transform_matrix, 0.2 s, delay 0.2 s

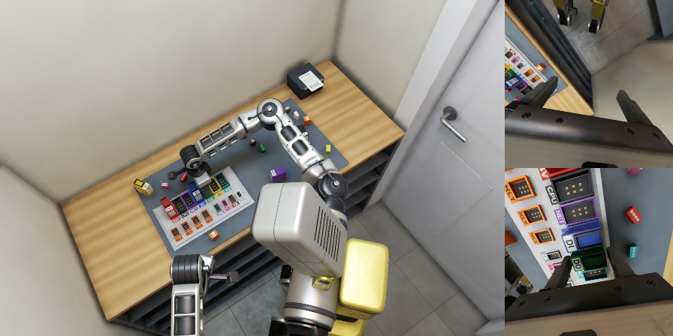R 493 -262 83, 0 -1 -100, 72 -69 1, 65. L 318 126 328, 0 0 -100, 0 100 0, 110. Base. Camera 97 259 1301, 17 -45 -88, -97 -24 -6
right matrix: 0.694 0.720 0.003 0.493 0.720 -0.694 -0.006 -0.262 -0.002 0.006 -1.000 0.083; gripper: 0.065
left matrix: -1.000 0.000 -0.001 0.318 0.000 1.000 -0.001 0.126 0.001 -0.001 -1.000 0.328; gripper: 0.110
base: 0.000 0.000 0.000

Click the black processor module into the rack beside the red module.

right matrix: 0.695 0.719 0.003 0.489 0.719 -0.695 -0.006 -0.266 -0.002 0.006 -1.000 0.112
